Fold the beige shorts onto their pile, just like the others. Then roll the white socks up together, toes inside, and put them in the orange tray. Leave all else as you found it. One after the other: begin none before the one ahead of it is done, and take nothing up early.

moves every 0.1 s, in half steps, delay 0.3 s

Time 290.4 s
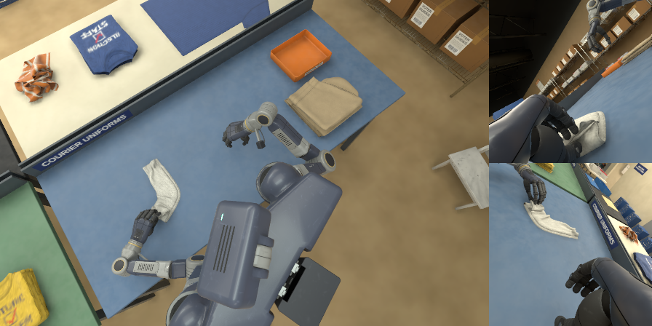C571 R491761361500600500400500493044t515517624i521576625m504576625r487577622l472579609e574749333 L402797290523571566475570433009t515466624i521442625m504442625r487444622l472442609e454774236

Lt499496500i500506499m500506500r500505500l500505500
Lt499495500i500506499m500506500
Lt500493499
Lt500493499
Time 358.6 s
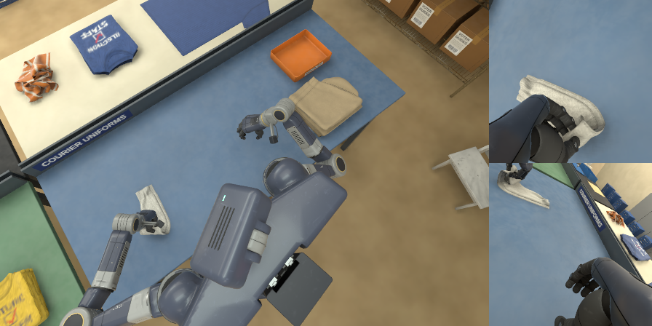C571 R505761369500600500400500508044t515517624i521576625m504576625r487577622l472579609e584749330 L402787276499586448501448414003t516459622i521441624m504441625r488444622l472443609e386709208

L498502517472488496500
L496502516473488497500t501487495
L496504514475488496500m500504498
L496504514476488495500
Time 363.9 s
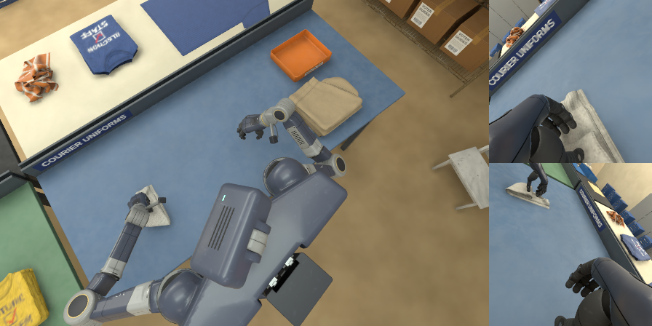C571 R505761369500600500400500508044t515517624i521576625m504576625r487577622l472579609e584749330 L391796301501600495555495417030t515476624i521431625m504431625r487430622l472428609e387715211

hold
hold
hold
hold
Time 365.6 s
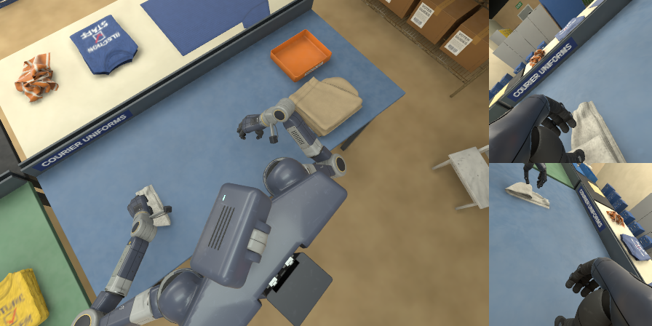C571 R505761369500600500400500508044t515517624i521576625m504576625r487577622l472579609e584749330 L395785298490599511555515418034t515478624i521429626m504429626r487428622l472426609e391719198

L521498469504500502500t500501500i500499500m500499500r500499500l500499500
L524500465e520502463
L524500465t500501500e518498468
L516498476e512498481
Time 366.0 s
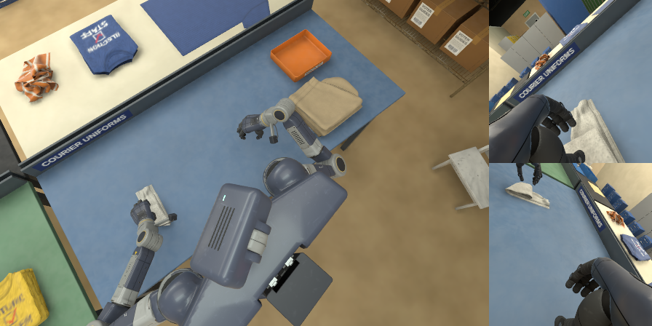C571 R505761369500600500400500508044t515517624i521576625m504576625r487577622l472579609e584749330 L399784293487598516555520419037t515479624i521427626m504427626r487426622l472425609e395724190

Le503498494
hold
hold
L500500500
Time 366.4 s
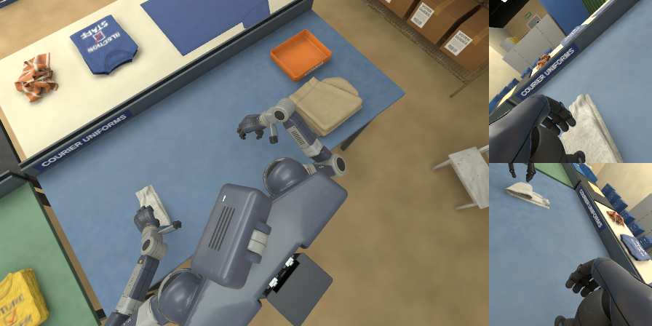C571 R506761369500600500400500508044t515517624i521576625m504576625r487577622l472579609e584749330 L402784287487598516555521419038t515480624i521426626m504426626r487426622l472424609e399724184

Lt500504500i500496500m500496500r500496500l500496500
L503504494500502500500t500510500i500490500m500490500r500490500l501490500
L505508488499506498500t500510500r500490500
L504510484499508498500l500494500
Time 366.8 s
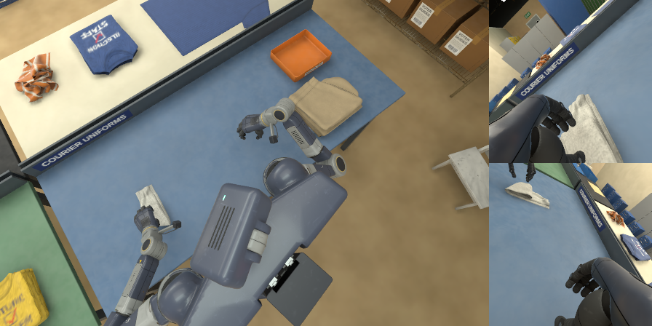C571 R505761369500600500400500508044t515517624i521576625m504576625r487577622l472579609e583749330 L402784288487598516554521419040t515481624i521426626m504426626r487425622l472423609e399724184

L504512484499506498500
L504514486499506498500
L503516489
L502518492500502500500
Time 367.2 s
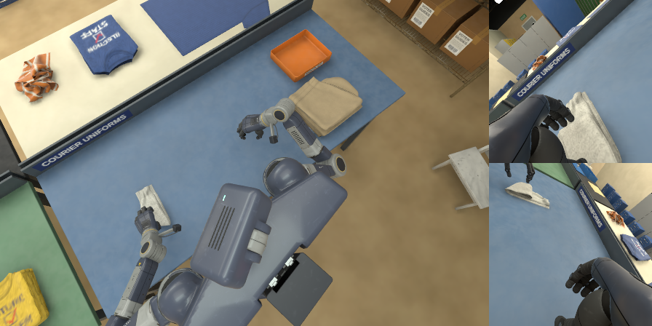C571 R505761369500600500400500508044t515517624i521576625m504576625r487577622l472579609e584749330 L403786285488598516551520416058t515490624i521417626m504417626r487416622l472414609e401722181

L502520496500502500500
L502522499
L502522499
L502522499
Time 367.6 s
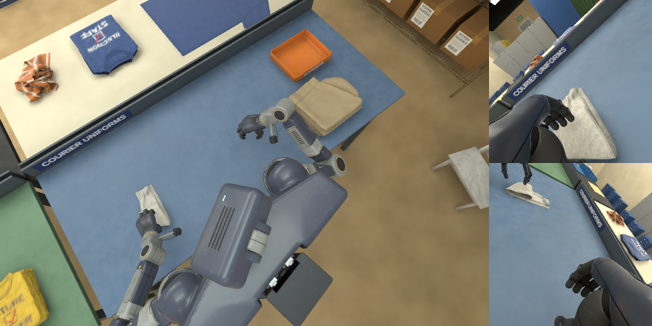C571 R505761369500600500400500508044t515517624i521576625m504576625r487577622l472579609e583749330 L403790283489598516549519415059t515490624i521417626m504416626r487415622l472414609e402723179

L502522499
L502520499
L501516497e502508503
L499514498
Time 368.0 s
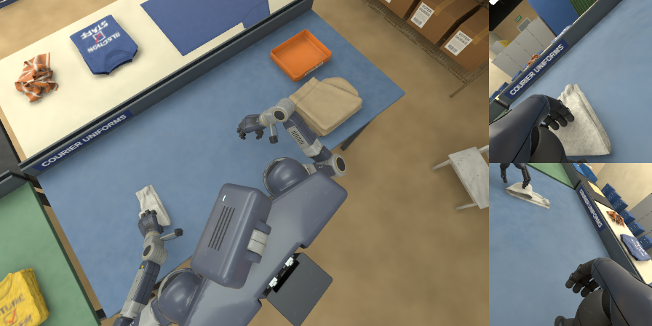C571 R505761369500600500400500508044t515517624i521576625m504576625r487577622l472579609e583749330 L403796284489598516549519415059t515490624i521417626m504416626r487415622l472414609e404728179

L500512500
hold
L502502499i500499500m500499500
hold
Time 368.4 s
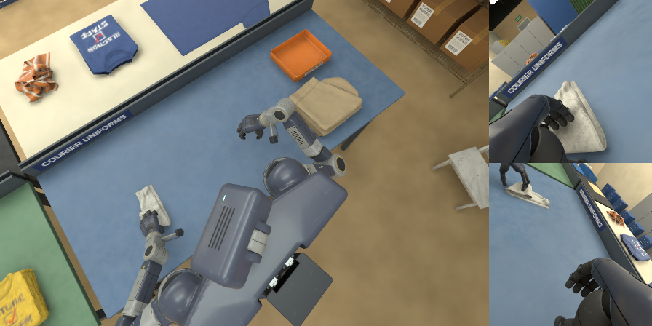C571 R505761369500600500400500508044t515517624i521576625m504576625r487577622l472579609e583749330 L403799284489598516549519415059t515490624i521417626m504416626r487415622l472414609e404729179

hold
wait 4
L500502500501500502500t500499500r500504500l500503500
L499502503t501493500i500503500m500502500r500506500l500506500
L499502503501500502500t501486499i500507499m500504499
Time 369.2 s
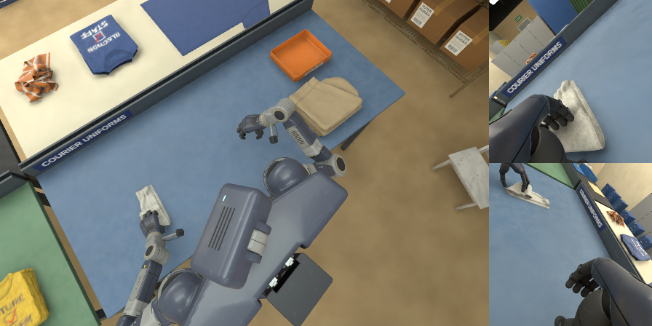C571 R505761369500600500400500508044t515517624i521576625m504576625r487577622l472579609e583749330 L403799284489598516549519415059t515491624i521416626m504416625r487415622l472414609e405730179

L498504504503500501500t501485499i500508500
L499502503503500501500t501481497i500511499m500507499r500504500l500503500
L498500501504500502500t501481496i499512499m500508500r500506500l500505500
L498500501504500502500t501484496i499512498m500509499r500507500l500507500
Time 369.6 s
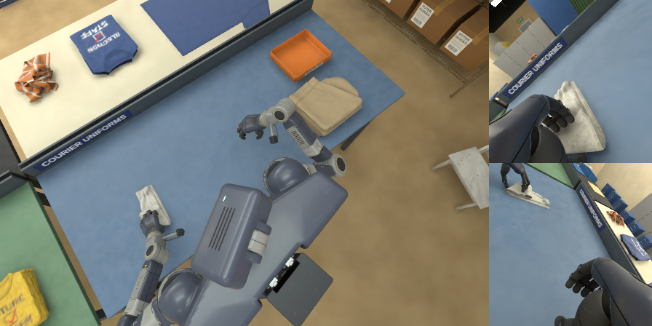C571 R505761369500600500400500508044t515517624i521576625m504576625r487577622l472579609e583749330 L403799284488598517549521415047t516482624i521420625m504419625r487421622l472419610e405731180

L498502501504500502500t500491498i500509499m500507500r500507500l500507500
L499502503504500502500t500500501i500504500m500506500r500507500l500507500
L499500503504500502500t499504502
L498500501504500502500t499506502i500499500m500501500r500502500l500502500
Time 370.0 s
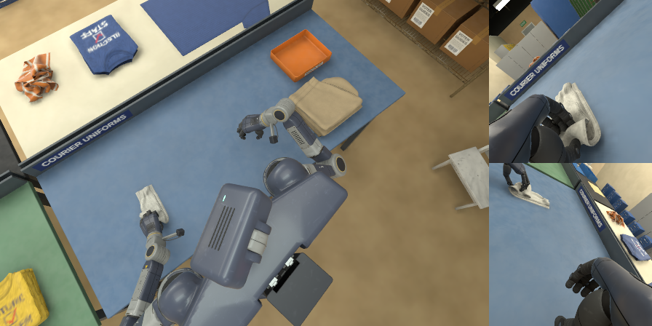C571 R506761369500600500400500508044t515517624i521576625m504576625r487577622l472579609e583749330 L402800285486597520548524416014t517461620i520434624m504429624r487428622l472427610e408734178

L498502501504500502500t499508503i500497501m500500501l500499500
L499502503506500503500t499510502i500496501r500498500l500498500
L499500503506500503500t499506502i500499501m500502501r500501500l501500500
L498500501507500505500t500496500i500501500m500501500r500504500l500504500
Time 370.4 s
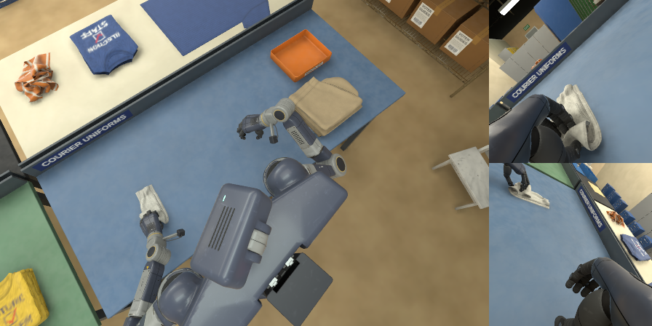C571 R505761369500600500400500508044t515517624i521576625m504576625r487577622l472579609e583749330 L402800286484596523548527416019t516467622i521435624m504431624r487432622l472431610e410736177

L498500501507500505500t501488497i500505499m500502499
L499502503507500505500t502480494i500509498m500504499r500504500l500504500
L499502503510500506500t502481493i500510497m500505498l500503500
L498500501510500506500m500504499r500502500
